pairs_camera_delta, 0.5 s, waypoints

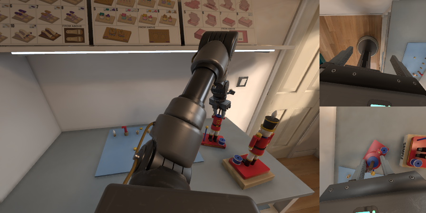R 377 52 772, 26 76 59, 52 40 -75, 42. L -403 133 33, 0 88 47, 9 -46 88, 110. Base. Head -85 28. Camera 636, 0 -88 -47

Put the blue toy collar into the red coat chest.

R: position x=+0 y=-25 z=-13 rotation rx=-0.1 ry=+0.0 rz=+0.0 | L: position x=+0 y=+0 z=+0 | base forward=+0 left=+0 turn_left=+0.0
